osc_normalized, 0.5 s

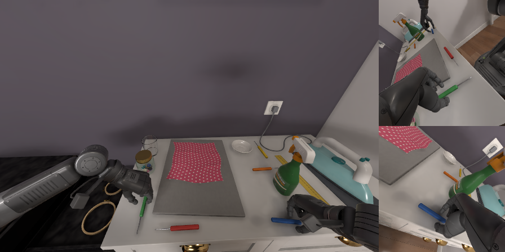R 341 -329 228, -4 0 -100, 100 -4 -4, 15, tips 15 26 124, 15 68 125, 6 44 74, -10 40 66, -21 39 60. L 374 184 246, 0 4 -100, -9 100 4, 16, tips 15 -25 125, 15 -68 125, 6 -44 74, -10 -40 66, -22 -39 60. Base. Camera 138 3 706, 85 4 -52, 4 -100 0

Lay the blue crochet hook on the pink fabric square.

[0.000, 0.000, 0.000, 0.000, 0.000, 0.000, 0.94, 0.001, 0.038, 0.000, 0.001, -0.047, 0.001, 0.000, 0.000, 0.000, 0.000, 0.000, 0.000, 0.000, 0.000, 0.000, -0.004, 0.001, -0.104, 0.000, 0.000, -0.007, 0.68, 0.000, 0.000, 0.000, 0.000, 0.000, 0.000, 0.000, 0.000, 0.000, 0.000, 0.000, 0.000, 0.000, 0.000, 0.000, 0.000, 0.000, 0.000]
